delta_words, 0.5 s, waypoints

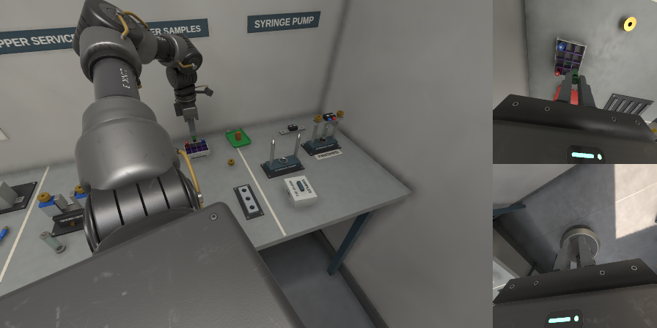R 500 361 -80, 0 100 0, 15 0 -99, 16. L -202 471 707, 1 100 -1, 35 -1 -94, 13. Base. Head 60 42. Camera 593, 0 67 74, 100 0 0

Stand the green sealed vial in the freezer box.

R right 0 L left 13 down 20 away 14 tipaway 0 close 3 B500500500
